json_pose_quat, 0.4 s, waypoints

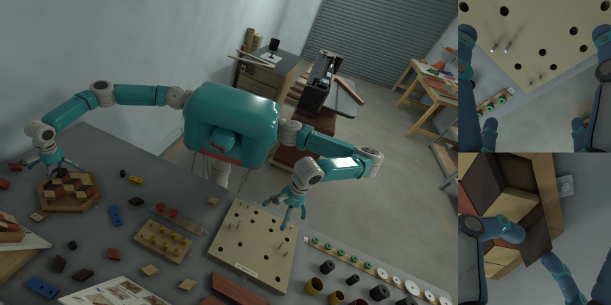R 436 -629 62, 0 -1 -100, -93 -38 0, 27, tips 0 -21 112, 98 0 106, 0 19 112, -98 0 107. L 389 308 238, 0 0 -100, 0 -100 0, 126, tips 0 73 123, 73 0 123, 0 -73 123, -73 0 123. Base. Camera 923 103 893, -75 -6 -66, -25 95 19
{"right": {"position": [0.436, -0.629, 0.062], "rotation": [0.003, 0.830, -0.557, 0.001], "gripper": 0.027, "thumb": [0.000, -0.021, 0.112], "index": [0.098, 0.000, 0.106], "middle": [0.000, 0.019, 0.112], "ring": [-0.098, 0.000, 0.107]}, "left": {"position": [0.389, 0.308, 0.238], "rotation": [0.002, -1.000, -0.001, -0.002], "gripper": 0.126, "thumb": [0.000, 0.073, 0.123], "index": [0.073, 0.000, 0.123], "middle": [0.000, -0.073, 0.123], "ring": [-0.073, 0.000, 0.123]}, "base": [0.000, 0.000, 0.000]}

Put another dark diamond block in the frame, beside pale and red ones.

{"right": {"position": [0.436, -0.630, 0.055], "rotation": [0.004, 0.828, -0.561, 0.001], "gripper": 0.012, "thumb": [0.000, -0.009, 0.104], "middle": [0.000, 0.002, 0.100]}}
